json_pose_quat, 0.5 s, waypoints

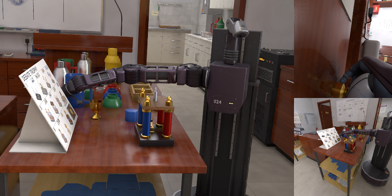R 348 -805 773, -40 -63 -67, 85 -53 0, 17, tips 13 18 105, 13 60 105, 5 36 63, -8 34 55, -18 33 50. Base. Camera 1763 229 1245, -91 -34 -23, -36 93 5
{"arm": {"position": [0.348, -0.805, 0.773], "rotation": [0.197, 0.798, 0.444, -0.358], "gripper": 0.017, "thumb": [0.013, 0.018, 0.105], "index": [0.013, 0.060, 0.105], "middle": [0.005, 0.036, 0.063], "ring": [-0.008, 0.034, 0.055], "little": [-0.018, 0.033, 0.050]}, "base": [0.000, 0.000, 0.000]}

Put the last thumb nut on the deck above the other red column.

{"arm": {"gripper": 0.000, "thumb": [0.013, 0.025, 0.103], "index": [0.014, 0.051, 0.104], "middle": [0.005, 0.037, 0.062]}}
